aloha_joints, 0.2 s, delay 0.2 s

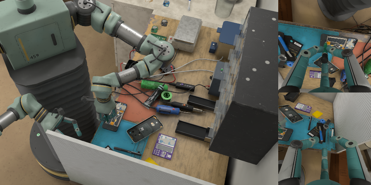R joints 78 31 -127 142 15 -94 -131, 411 -30 142, 71 50 -50, 49 -86 -15, 36, tips 0 -26 146, 23 13 147, -22 12 146. L joints 73 38 -93 131 105 -107 118, 350 142 95, 0 0 -100, -99 16 0, 6, tips 0 14 146, 10 -5 147, -8 -4 146. Torso joints 377. Base. Camera 1015 -79 1259, -50 29 -82, 48 87 1
[1.274, 0.668, -1.629, 2.279, 1.828, -1.874, 2.061, 0.04, 0.000, 0.014, 0.146, 0.010, -0.005, 0.147, -0.008, -0.004, 0.146, 1.358, 0.542, -2.208, 2.481, 0.259, -1.641, -2.278, 0.25, 0.000, -0.026, 0.146, 0.023, 0.013, 0.147, -0.022, 0.012, 0.146, 0.377, 0.000, 0.000, 0.000]

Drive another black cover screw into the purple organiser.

[1.329, 0.676, -1.687, 2.283, 1.816, -1.811, 2.796, 0.23, 0.000, -0.019, 0.122, -0.021, 0.018, 0.117, 0.021, 0.019, 0.117, 1.359, 0.542, -2.207, 2.483, 0.262, -1.642, -2.278, 0.25, 0.000, -0.025, 0.146, 0.022, 0.013, 0.146, -0.022, 0.012, 0.146, 0.376, 0.000, 0.000, 0.000]
